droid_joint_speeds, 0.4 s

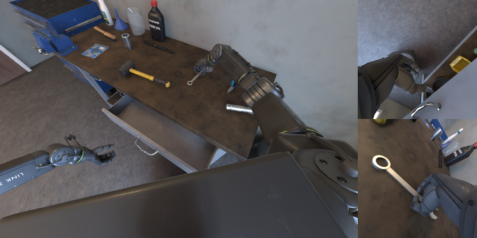R joints 63 30 -51 46 74 -56 -39, 697 -266 878, 7 -9 -99, 76 65 0, 2, tips 15 29 90, 15 51 91, 6 37 53, -8 35 48, -18 35 43. L joints 54 83 -98 117 -95 35 -29, 356 278 787, 41 -77 -48, 35 -35 87, 34, tips 13 -16 104, 17 -62 105, 4 -63 105, -11 -63 102, -23 -65 92. Torso joints 723. Camera 119 -13 1377, 50 -11 -86, -21 -98 0

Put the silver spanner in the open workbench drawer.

[0.05, -0.08, 0.06, -0.21, 0.13, -0.12, -0.11, 1.00, 0.000, 0.000, 0.000, 0.000, 0.000, 0.000, 0.000, 0.000, 0.000, 0.000, 0.000, 0.000, 0.000, 0.000, 0.000, 0.00, 0.00, 0.00, 0.00, 0.00, 0.00, 0.00, 0.57, 0.000, 0.000, 0.000, 0.000, 0.000, 0.000, 0.000, 0.000, 0.000, 0.000, 0.000, 0.000, 0.000, 0.000, 0.000, 0.000]
